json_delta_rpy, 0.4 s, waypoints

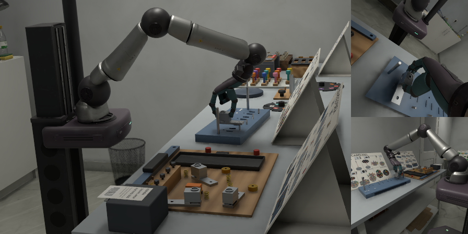R 519 46 89, 1 -1 -100, -97 23 -1, 34, tips 16 23 124, 23 72 125, 6 72 125, -10 42 56, -22 42 51. Base. Camera 717 -1793 568, -19 95 -25, 98 18 -6

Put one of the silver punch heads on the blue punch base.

{"arm": {"position": {"x": 0.1, "y": -0.3, "z": -4.5}, "rotation": {"roll": 0.0, "pitch": 0.1, "yaw": 0.4}, "grip": 0.20, "thumb": {"thumb_x": 1.8, "thumb_y": 28.1, "thumb_z": -9.0}, "index": {"index_x": -0.5, "index_y": -14.7, "index_z": -3.3}, "middle": {"middle_x": 0.3, "middle_y": -14.5, "middle_z": -5.1}, "ring": {"ring_x": -0.1, "ring_y": 0.2, "ring_z": -0.3}, "little": {"little_x": 0.6, "little_y": -0.6, "little_z": 0.3}}}
